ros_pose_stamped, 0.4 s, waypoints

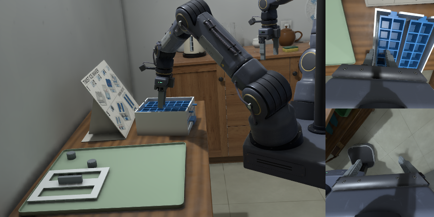R 347 -380 255, 0 0 -100, 0 -100 0, 110. L 595 82 134, 15 8 -99, 49 -87 0, 34. Base. Camera -455 1190 612, 65 -69 -31, -75 -66 -10
right_pose: {position: {x: 0.3465, y: -0.3801, z: 0.2549}, orientation: {x: -1.000, y: 0.000, z: 0.001, w: 0.001}}
right_gripper: {position: 0.1100}
left_pose: {position: {x: 0.5950, y: 0.0817, z: 0.1336}, orientation: {x: -0.965, y: -0.250, z: -0.083, w: 0.020}}
left_gripper: {position: 0.0338}
base: {forward: 0.0000, left: 0.0000, turn_left: 0.000}

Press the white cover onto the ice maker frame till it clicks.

right_pose: {position: {x: 0.3468, y: -0.3792, z: 0.2551}, orientation: {x: -1.000, y: 0.000, z: 0.000, w: 0.001}}
left_pose: {position: {x: 0.5865, y: 0.2254, z: 0.1227}, orientation: {x: -0.955, y: -0.276, z: -0.107, w: 0.028}}
